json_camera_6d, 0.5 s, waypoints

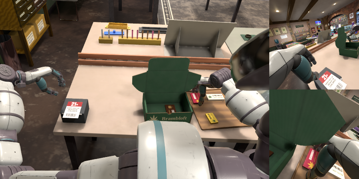R 365 38 1324, -11 76 64, -6 -64 76, 94, tips 22 0 153, 30 115 155, 6 115 154. L -367 -6 1094, 43 59 68, -42 80 -43, 32, tips 21 -32 153, 30 -84 155, 6 -84 154. Base. Camera 1686, 3 -76 -65
{"right": {"position": [0.365, 0.038, 1.324], "rotation": [-0.992, -0.042, -0.118, -0.063, -0.644, 0.762], "gripper": 0.094, "thumb": [0.022, 0.000, 0.153], "index": [0.030, 0.115, 0.155], "middle": [0.006, 0.115, 0.154]}, "left": {"position": [-0.367, -0.006, 1.094], "rotation": [0.798, 0.099, -0.595, -0.419, 0.800, -0.430], "gripper": 0.032, "thumb": [0.021, -0.032, 0.153], "index": [0.030, -0.084, 0.155], "middle": [0.006, -0.084, 0.154]}, "base": [0.000, 0.000, 0.000]}

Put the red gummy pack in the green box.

{"right": {"position": [0.365, 0.042, 1.327], "rotation": [-0.992, -0.042, -0.117, -0.062, -0.646, 0.760], "gripper": 0.089, "thumb": [0.022, 0.005, 0.153], "index": [0.030, 0.113, 0.155], "middle": [0.006, 0.112, 0.154]}, "left": {"position": [-0.367, -0.007, 1.093], "rotation": [0.798, 0.099, -0.595, -0.419, 0.800, -0.429], "gripper": 0.032, "thumb": [0.022, -0.032, 0.153], "index": [0.030, -0.084, 0.154], "middle": [0.006, -0.085, 0.154]}, "base": [0.000, 0.000, 0.000]}
